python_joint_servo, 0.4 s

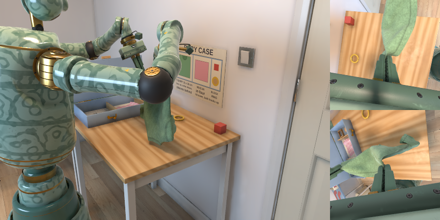R joints 90 64 -60 115 -106 100 27, 463 -224 333, 18 46 -87, -5 -88 -47, 3. L joints 90 16 -61 103 115 -113 22, 480 -29 329, 21 -39 -90, -97 6 -25, 3. Torso joints 299. Base. Camera -121 -1056 592, 54 76 -36, 81 -58 0
right.servo_j([1.570, 1.112, -1.055, 2.010, -1.859, 1.742, 0.477])
right.gripper.move(0.003)
left.servo_j([1.570, 0.282, -1.069, 1.798, 2.001, -1.980, 0.388])
left.gripper.move(0.003)
torso.move(0.299)
base.move(0.000, 0.000, 0.000)

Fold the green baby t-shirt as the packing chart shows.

right.servo_j([1.594, 1.051, -1.078, 1.927, -1.887, 1.763, 0.435])
right.gripper.move(0.000)
left.servo_j([1.573, 0.285, -1.060, 1.740, 1.992, -1.984, 0.335])
left.gripper.move(0.000)
